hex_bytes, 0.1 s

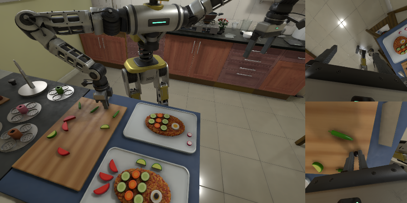R -226 530 522, 0 100 0, -4 0 100, 14. L 470 235 592, 0 100 0, -91 0 -43, 110. Base. Camera 1357, 3 68 73, 100 -5 0

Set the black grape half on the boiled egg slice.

8008027A1800800800E1F800800800800800800000800800800
